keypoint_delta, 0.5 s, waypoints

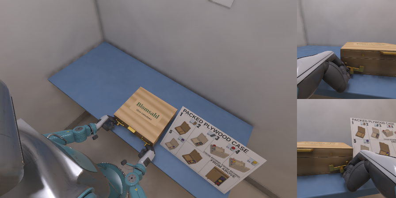R 36 906 245, -8 68 73, 87 -31 39, 0, tips 21 44 80, 17 48 125, 6 43 75. L -155 906 385, 74 67 3, -17 24 -95, 0, tips 21 -44 80, 17 -48 124, 6 -44 74. Base. Camera 922, 5 84 54, 100 -6 0

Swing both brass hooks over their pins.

R495476503501499501501499501t500500500i500501500m500500500 L503476496500500501500499501t499500501i499500500m500500500 B500500500
